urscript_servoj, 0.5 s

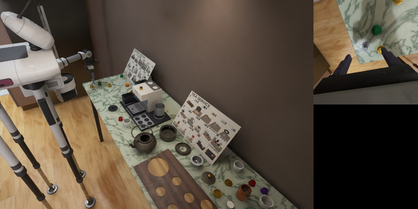R joints -103 92 89 83 87 92 20, 524 508 89, 0 -2 -100, -2 -100 2, 88. Torso joints 669. Base. Camera 193 -1096 964, 45 64 -62, 84 -54 4
servoj([-1.7921, 1.6056, 1.5508, 1.4497, 1.5185, 1.5981, 0.3569])
rq_move(50)
set_torso([0.669])
set_base([0.000, 0.000, 0.0000])

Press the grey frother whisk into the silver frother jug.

servoj([-1.7912, 1.5987, 1.5587, 1.4514, 1.5274, 1.5884, 0.3547])
set_base([0.000, 0.000, 0.0002])
